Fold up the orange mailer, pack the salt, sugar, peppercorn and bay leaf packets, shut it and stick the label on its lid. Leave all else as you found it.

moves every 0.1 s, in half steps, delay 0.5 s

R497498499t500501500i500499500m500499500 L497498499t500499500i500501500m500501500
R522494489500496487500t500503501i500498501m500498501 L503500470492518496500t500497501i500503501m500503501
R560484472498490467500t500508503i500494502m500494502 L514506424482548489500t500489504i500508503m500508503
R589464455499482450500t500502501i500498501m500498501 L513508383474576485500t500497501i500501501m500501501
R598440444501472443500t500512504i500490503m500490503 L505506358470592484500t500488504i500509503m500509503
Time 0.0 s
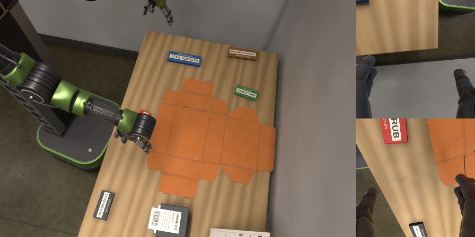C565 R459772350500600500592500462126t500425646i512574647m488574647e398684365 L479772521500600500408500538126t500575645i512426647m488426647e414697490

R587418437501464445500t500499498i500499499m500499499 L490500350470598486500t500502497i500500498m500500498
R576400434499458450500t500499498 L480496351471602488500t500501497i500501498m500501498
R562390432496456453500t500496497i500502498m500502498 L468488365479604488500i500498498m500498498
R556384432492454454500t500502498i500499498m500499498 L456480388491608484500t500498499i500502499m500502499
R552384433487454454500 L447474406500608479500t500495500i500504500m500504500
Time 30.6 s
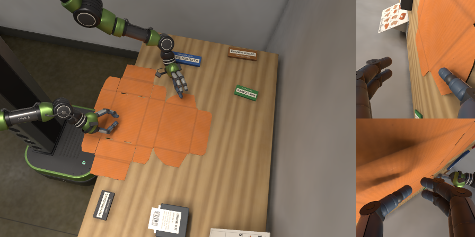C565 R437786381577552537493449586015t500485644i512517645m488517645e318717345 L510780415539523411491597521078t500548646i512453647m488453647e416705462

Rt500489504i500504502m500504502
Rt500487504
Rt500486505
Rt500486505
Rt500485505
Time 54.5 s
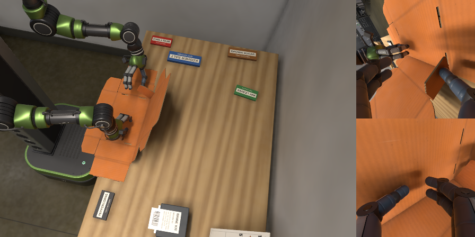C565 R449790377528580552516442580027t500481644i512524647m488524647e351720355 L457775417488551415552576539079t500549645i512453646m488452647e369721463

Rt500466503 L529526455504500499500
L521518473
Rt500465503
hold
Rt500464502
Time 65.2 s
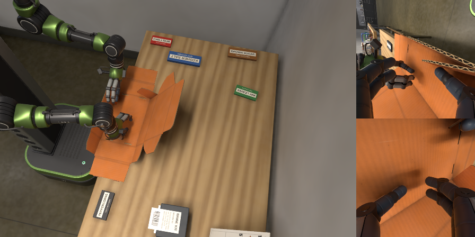C565 R449789377529580552516442580031t500477645i512524647m488524647e352720355 L435777405488553416508585553065t500541646i512459646m488459646e358721465

R496468499t500465500i500504500m500504500 L522412520524500497500t500498500i500502500m500502500
R491442475t500470498i500504500m500504500 L521404465533504491500i500499501m500499501
R489418447499498496500t500477496i500506499m500506499 L521420422538504486500t500507503i500498501m500498501
R493412409500490482500t500497498 L515460387539504480500
R500422382499480465500t500498499 L512500373537502474500t500496500i500504500m500504500
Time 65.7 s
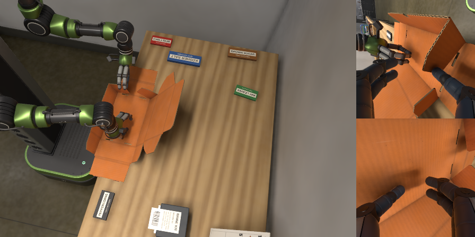C565 R449788378528580553516442580038t500470646i512525647m488525647e352720355 L446772419493555417505583555051t500534644i512465646m488465646e363721463

R506444360497472454500t500515502i500494499m500494499 L509550394528502478500
R519456355495468446500t500509501i500506500m500506500 L509590427517500484500t500488497i500509498m500509498
R545474372491474447500t500514501 L511620463509500492500t500496500i500505500m500505500
R571490401490482451500t500507500i500510501m500510501 L511632485503500495500t500492498i500506499m500506499
R591514438490492459500t500508500 L508622500t500502502i500500501m500501501
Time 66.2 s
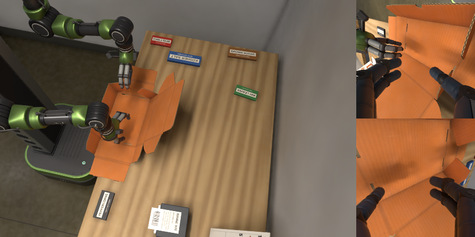C565 R449775369530579553511442580075t500440644i512532646m488532646e348721355 L451758409497574432512567573046t500532645i512469646m488469646e369721462

R595534468491500467500t500502499i500506500m500506500 L503604504t500494499i500504499m500504499
R571562498495502476500t500501500 L499584504t500503502i500499501m500499501
R541580518t500497500i500506500m500506500 L498566502
R515566523 L498542502t500504501
R502538518t500497500i500504500m500504500 Lt500505501
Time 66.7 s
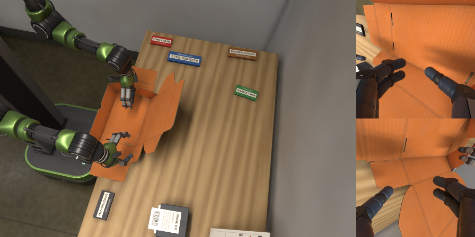C565 R457768344545568558477447581067t500454646i512538647m488538647e345721354 L453777397504581441518557580029t500523644i512476646m488476646e373720458

R500512512500502498500t500497500i500503500m500503500 Lt500509503
Lt500512504
Lt500515505
Lt500517505
Lt500519505
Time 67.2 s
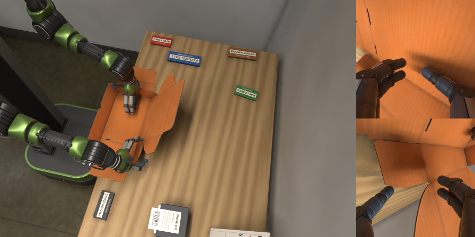C565 R468779344554563556470452583074t500454646i512545647m488545647e352720352 L454790398504581441519557580024t500517643i512476647m488476647e374720457

Lt500521506
Lt500523506
Lt500524506
Lt500525505
Lt500527505
R502502500 Lt500528505
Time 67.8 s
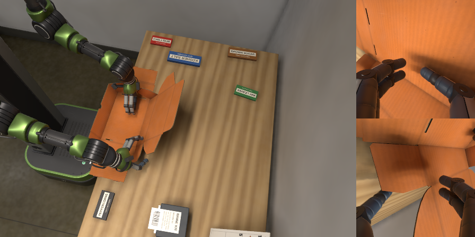C565 R469780345554563555471452583079t500451646i512547647m488547647e352720352 L454791398504581441519557580024t500517642i512476647m488476647e374720457

Lt500529505
Lt500531505
Lt500532504
L496520501t500532504
Lt500533504
Lt500533503
R487508505504498501500 Lt500534503
R459520510509494506500 L496520503t500535503
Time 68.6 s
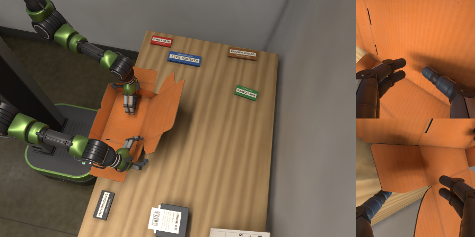C565 R468780344554563555471452583079t500451646i512547647m488547647e352720352 L454790397504581441519557580026t500519644i512476647m488476647e374720457

R434520516514492509500 L496520503
R422502516517488511500 Lt500535503
R420480517521484512500 Lt500536502
R419472521526480515500
R425470532531476522500 Lt500536502
R436472548535472530500
R458472564531472530500t500501500 Lt500536502
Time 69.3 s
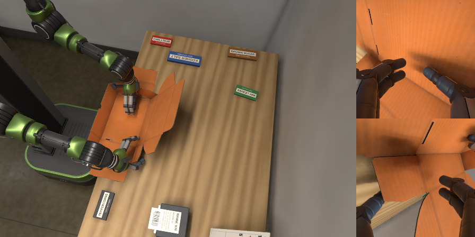C565 R463782346552562559470448580079t500451646i512547647m488547647e349720352 L454790397504581441519557580028t500521644i512476647m488476647e374720457

R483474577522478526500
R507482584511486516500t500502500
R526492586504494509500
R541504579499498504500
R551514567t500502500
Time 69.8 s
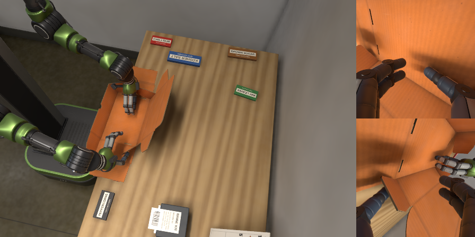C565 R447778351536555576467431565080t500450646i512547647m488547647e344721354 L454789397505580441519558580030t500523644i512476647m488476647e374720457

R554522554496500501500
R553528540
R542524526
R526516515
R498500498500500500500
